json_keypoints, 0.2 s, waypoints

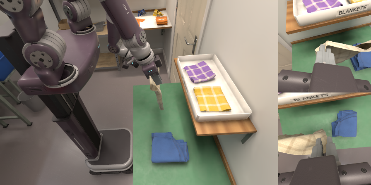R 430 -142 1199, 38 5 -93, 7 -100 -3, 12. L 423 29 1147, 84 -19 -50, -34 -92 -22, 2. Base. Camera 371 -630 1653, -4 68 -73, 100 -2 -7
{"right": {"points": [384.6, -148.1, 1310.0, 428.7, -125.8, 1199.5, 430.8, -157.8, 1198.5]}, "left": {"points": [321.5, 51.7, 1207.5, 419.0, 19.0, 1144.7, 426.4, 39.1, 1149.5]}, "base": [0.0, 0.0, 0.000]}

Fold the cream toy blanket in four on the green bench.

{"right": {"points": [376.5, -157.2, 1299.7, 419.5, -121.7, 1191.1, 429.1, -165.8, 1189.8]}, "left": {"points": [324.3, 47.8, 1223.9, 421.2, 24.9, 1156.1, 426.9, 43.5, 1160.9]}, "base": [0.0, 0.1, 0.000]}
